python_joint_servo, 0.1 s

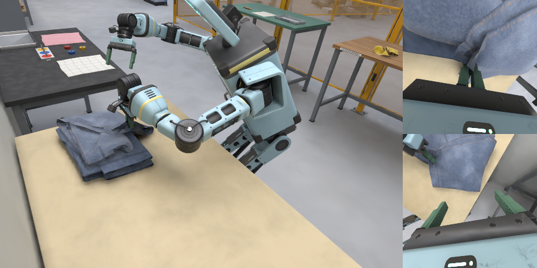R joints 124 40 -71 85 101 -79 -19, 619 -159 245, 24 51 -83, 91 -42 1, 110. L joints 102 28 -59 90 -107 101 -98, 579 140 92, 8 -15 -99, 46 -87 17, 7. Torso joints 352. Base. Camera 501 1120 750, -19 -79 -59, -98 19 6
right.servo_j([2.157, 0.705, -1.233, 1.484, 1.768, -1.372, -0.333])
right.gripper.move(0.110)
left.servo_j([1.772, 0.495, -1.025, 1.571, -1.866, 1.764, -1.712])
left.gripper.move(0.007)
torso.move(0.352)
base.move(0.000, 0.000, 0.000)

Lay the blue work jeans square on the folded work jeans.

left.servo_j([1.763, 0.533, -0.988, 1.608, -1.843, 1.740, -1.722])
left.gripper.move(0.006)
